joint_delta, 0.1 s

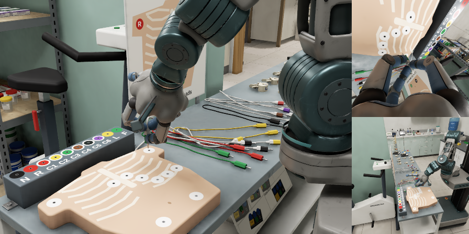R joints -34 -9 -4 146 36 18 52, 528 137 144, 55 -26 -79, 71 -36 61, 125, tips 0 -25 162, 10 0 154, 0 119 142, -10 0 154. Torso joints 549. Base. Camera 35 651 459, 58 -72 -39, -78 -63 0

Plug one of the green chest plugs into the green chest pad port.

R388697501501454442424498t500502500i490500494m500500500r510500494 B500500500
